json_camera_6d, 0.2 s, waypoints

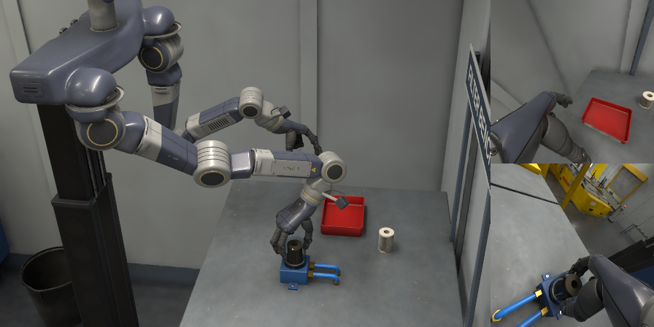R 128 221 1695, 5 85 52, -91 25 -34, 50, tips 15 15 124, 24 80 125, 5 79 125, -10 40 63, -21 39 57. L 169 -15 1889, 27 93 24, -77 36 -52, 96, tips 15 12 123, 24 -105 124, 6 -106 125, -10 -40 66, -22 -39 60. Base. Camera 2014, -5 -85 -52
{"right": {"position": [0.128, 0.221, 1.695], "rotation": [0.418, 0.455, -0.786, -0.907, 0.255, -0.335], "gripper": 0.050, "thumb": [0.015, 0.015, 0.124], "index": [0.024, 0.080, 0.125], "middle": [0.005, 0.079, 0.125], "ring": [-0.010, 0.040, 0.063], "little": [-0.021, 0.039, 0.057]}, "left": {"position": [0.169, -0.015, 1.889], "rotation": [0.570, 0.045, -0.820, -0.774, 0.364, -0.518], "gripper": 0.096, "thumb": [0.015, 0.012, 0.123], "index": [0.024, -0.105, 0.124], "middle": [0.006, -0.106, 0.125], "ring": [-0.010, -0.040, 0.066], "little": [-0.022, -0.039, 0.060]}, "base": [0.000, 0.000, 0.000]}

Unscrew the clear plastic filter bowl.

{"right": {"position": [0.129, 0.222, 1.691], "rotation": [0.881, 0.203, -0.427, -0.470, 0.480, -0.741], "gripper": 0.035, "thumb": [0.016, 0.048, 0.115], "index": [0.022, 0.060, 0.122], "middle": [0.006, 0.061, 0.120], "ring": [-0.010, 0.040, 0.059], "little": [-0.021, 0.040, 0.054]}, "left": {"position": [0.169, -0.015, 1.888], "rotation": [0.567, 0.048, -0.822, -0.777, 0.360, -0.516], "gripper": 0.096, "thumb": [0.015, 0.012, 0.123], "index": [0.023, -0.106, 0.124], "middle": [0.006, -0.106, 0.125], "ring": [-0.010, -0.040, 0.066], "little": [-0.021, -0.039, 0.059]}, "base": [0.000, -0.001, -0.001]}
